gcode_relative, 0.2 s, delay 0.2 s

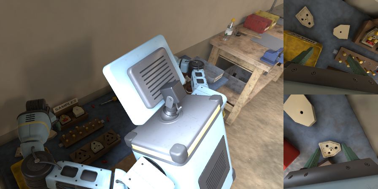R 537 -484 16, 1 0 -100, 82 -58 0, 70. L 617 269 98, 0 0 -100, 0 -100 0, 110. Base. Camera -72 498 973, 40 -61 -68, -79 -61 7

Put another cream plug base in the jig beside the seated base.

T1 G91 G1 X0.1 Y0.0 Z2.9 A0.0 B0.0 C0.0 S51.4
